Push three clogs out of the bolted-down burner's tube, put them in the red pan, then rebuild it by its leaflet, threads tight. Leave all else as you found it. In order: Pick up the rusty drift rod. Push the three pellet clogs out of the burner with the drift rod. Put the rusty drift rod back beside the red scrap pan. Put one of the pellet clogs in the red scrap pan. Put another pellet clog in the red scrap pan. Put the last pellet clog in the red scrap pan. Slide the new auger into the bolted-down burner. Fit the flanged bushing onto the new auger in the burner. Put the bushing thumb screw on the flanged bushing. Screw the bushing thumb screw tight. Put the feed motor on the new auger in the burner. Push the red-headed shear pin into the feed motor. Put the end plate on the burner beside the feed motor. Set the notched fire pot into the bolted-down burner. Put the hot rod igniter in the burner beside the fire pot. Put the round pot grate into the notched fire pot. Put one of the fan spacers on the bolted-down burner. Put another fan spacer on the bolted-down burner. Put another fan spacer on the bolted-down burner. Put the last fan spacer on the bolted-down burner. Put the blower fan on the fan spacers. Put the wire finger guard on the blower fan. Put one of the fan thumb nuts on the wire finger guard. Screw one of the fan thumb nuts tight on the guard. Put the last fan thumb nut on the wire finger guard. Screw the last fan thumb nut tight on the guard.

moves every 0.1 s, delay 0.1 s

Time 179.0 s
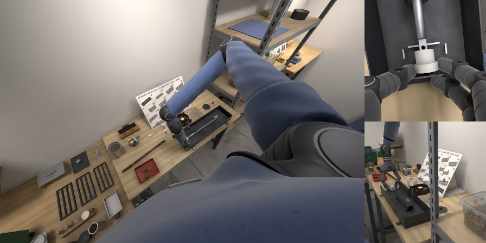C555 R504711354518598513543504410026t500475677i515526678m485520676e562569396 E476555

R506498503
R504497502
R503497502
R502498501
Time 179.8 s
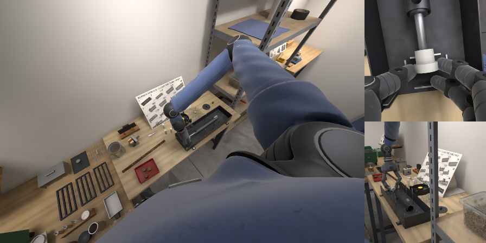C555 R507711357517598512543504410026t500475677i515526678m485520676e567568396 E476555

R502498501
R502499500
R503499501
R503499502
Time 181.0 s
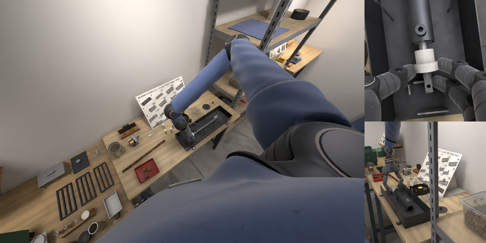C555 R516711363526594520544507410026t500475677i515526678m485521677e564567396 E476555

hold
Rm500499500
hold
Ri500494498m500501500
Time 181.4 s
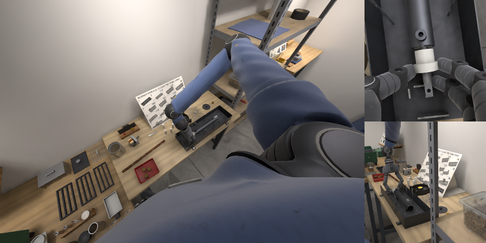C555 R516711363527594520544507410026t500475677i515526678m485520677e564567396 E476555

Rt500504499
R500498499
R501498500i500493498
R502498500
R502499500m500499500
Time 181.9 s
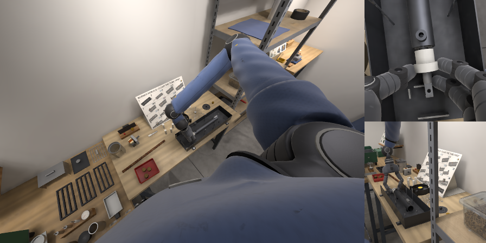C555 R517711364527594520544507410027t500475677i515526678m485521677e565567396 E476555

R502499501
R503498502
R504498502
R504498502499500500500
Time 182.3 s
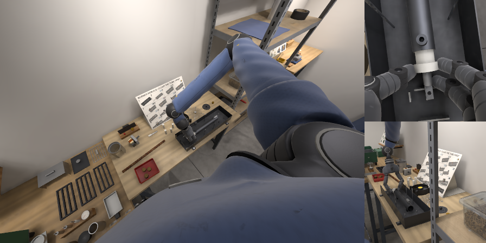C555 R518711365527594520544507410026t500475677i515526678m485521677e567566396 E476555

R504498502
R504498502499501501500
R504499502499501502500
R504498502499500502500
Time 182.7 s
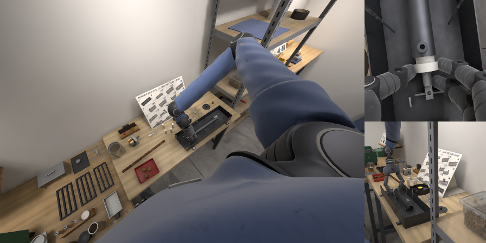C555 R520711366526595518543506410026t500475677i515526678m485521677e572566395 E476555

R504498502
R504498502499500501500
R502498501499500501500
hold
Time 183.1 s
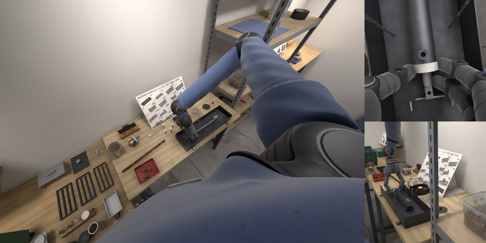C555 R521711367524596517543505410026t500475677i515526678m485521677e577565394 E476555

R499499499
hold
hold
R500498499
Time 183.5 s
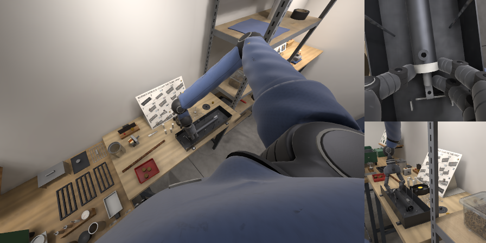C555 R521711367523596516543505410026t500475677i515526678m485521677e577565395 E476555

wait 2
Rt500502499i500496499m500500499
Rt500501500i500499500m500499500
Rt500499500i500501500m500501500
Rt500497500i500503500m500503500
Rt500496500i500504500m500504500
Rt500493500i500506500m500508500
Rt500494500m500508501
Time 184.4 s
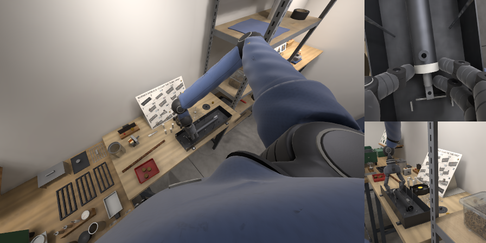C555 R521711367523596516543505410033t500471677i515530678m485524677e577565394 E476555

Ri500502500m500507501
hold
Rm500502500
hold
hold
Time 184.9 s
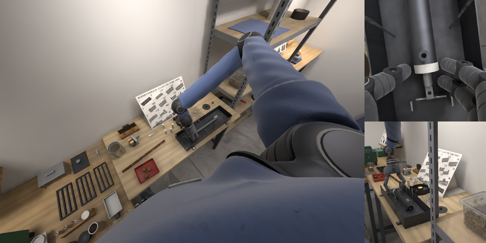C555 R521711367523596516543505410044t500466677i515533678m485532678e577565394 E476555

R495499495
R491499492500499501500t500505500i500495500m500496500
R491499491496495505500t500506500i500494500m500495500
R493499492491491509500
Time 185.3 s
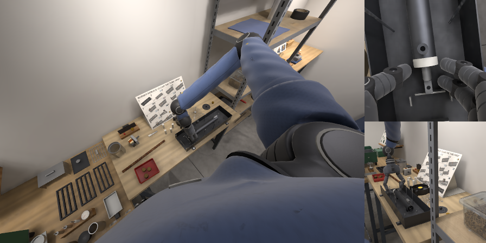C555 R519711365520597515546504411038t500469677i515530678m485530678e578565394 E476555

R497499494488488513500t500506500i500494500m500495500
R499499495487486516500t500505500i500494500m500495500
R499499497491490512500t500501500i500499500m500499500
R498498499t500504499i500497499m500497500
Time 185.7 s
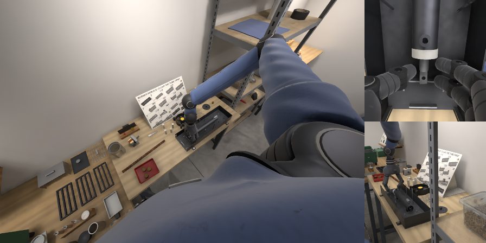C555 R517711363502600501560500420027t500475677i515524678m485525678e600565388 E476555

Rt500501500i500499500
hold
R500498499
R501488498e512498496
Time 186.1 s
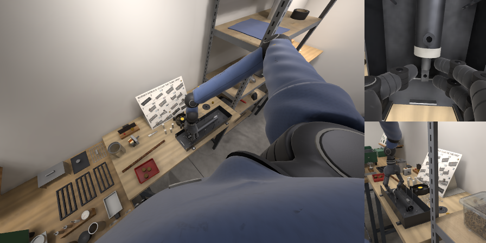C555 R517711363501600501560500420024t500476677i515523678m485523678e602564387 E476555

R499477498t500499500i500501500m500501500e516499494
R491469499500497500500e507494498
R481466501500494500500e490486504
R464476503501488499500t500499500
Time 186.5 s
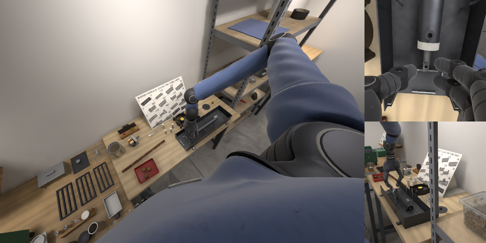C555 R512700364500600501563501423026t500475677i515524678m485524678e603561387 E476555

R449489505501483499500
R442498507501481499500
R442498507501481499500e439499514
R443498506502481499500e441498512
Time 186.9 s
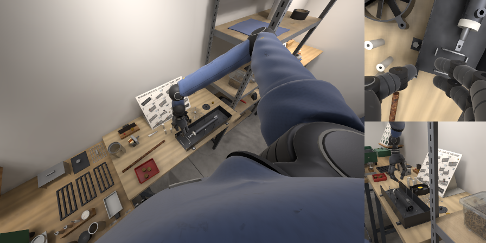C555 R491698367501600502582500442027t500475677i515524678m485524678e579560394 E476555

R443497505502481500500e442497508
R444497506502481500500
R443497506502481500500
R443499506501480500500
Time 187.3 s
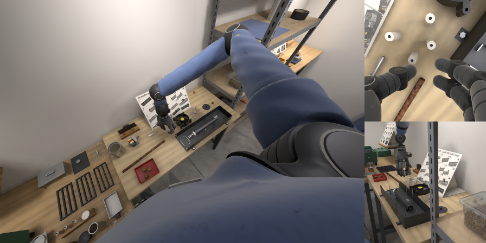C555 R466697370501600505595500467027t500475677i515524678m485524678e554559397 E476555

R443498506501480500500
R443498506502481500500e450495497
R443498506502481501500
R443497506502481501500
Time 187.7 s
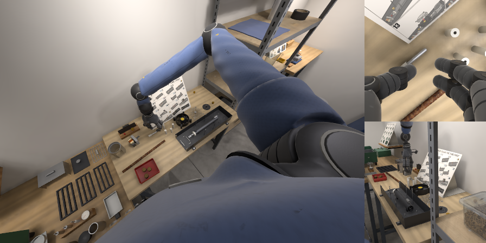C555 R442697373500600506600500496027t500475677i515524678m485524678e531557396 E476555

R444497506502481501500
R444498506502481501500
R444498506502481501500
R445497506502481501500e455497486
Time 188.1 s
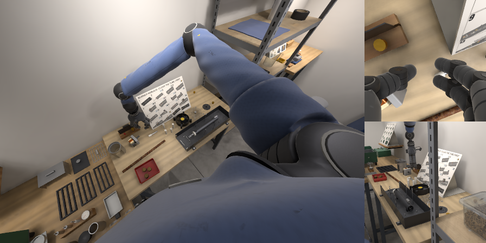C555 R418696377498600508597500525027t500475677i515524678m485524678e511557391 E476555

R449498506502483501500e457496485
R460498505502487501500
R472498503502490501500
R486498501
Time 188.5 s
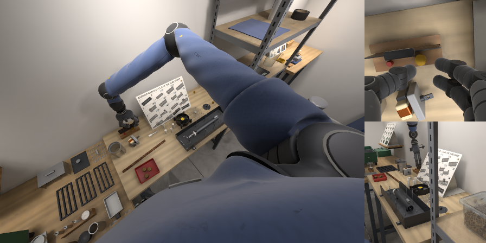C555 R401696379496600509589500545027t500475677i515524678m485524678e497555386 E476555

hold
R500499499500500501500
hold
R500500498
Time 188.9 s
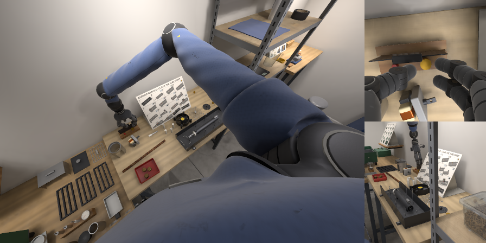C555 R399696380495599509589500546027t500475677i515524678m485524678e496555386 E476555

R499508497
R499517497
R499523497
R500523498
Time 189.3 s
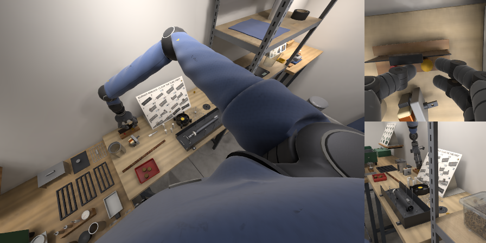C555 R399702379495599509589500546027t500475677i515524678m485524678e495559385 E476555

R500521499
R500517499
R500509499
R500503498
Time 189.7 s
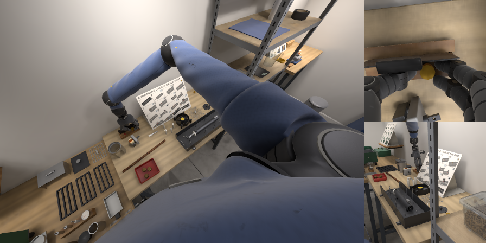C555 R399710379495599509589500546027t500475677i515524678m485524678e494565384 E476555

hold
hold
Rt500506500i500494500m500496500
hold
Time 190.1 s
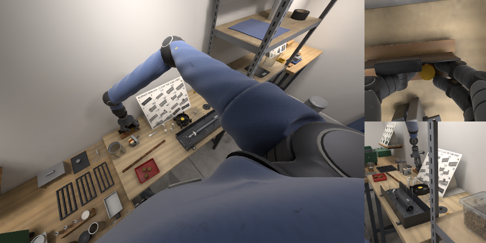C555 R399710379495599509589500546025t500475677i515523678m485524678e494565384 E476555

Rm500495500
Rt500506500i500494500m500495500
Rt500501500i500499500m500495500
Rm500495500
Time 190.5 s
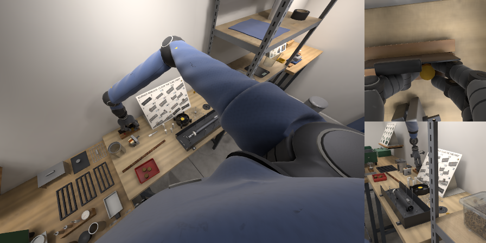C555 R399710379495599509589500546016t500481677i515519679m485520678e494565384 E476555

Rm500494500
Rm500494499
Rt500503499i500497499m500498499
Rt500507497i500494498m500495498
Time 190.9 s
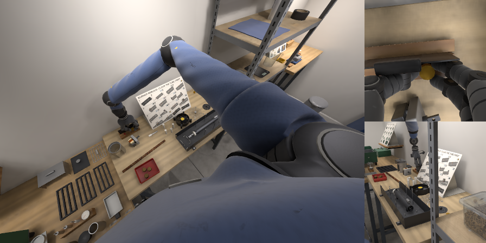C555 R399710379495599509589500546016t500480677i515519679m485518679e493565384 E476555

Rt500511496i500491497m500493497
Rt500512495i500490496m500490496
Rt500511496
Rm500491497
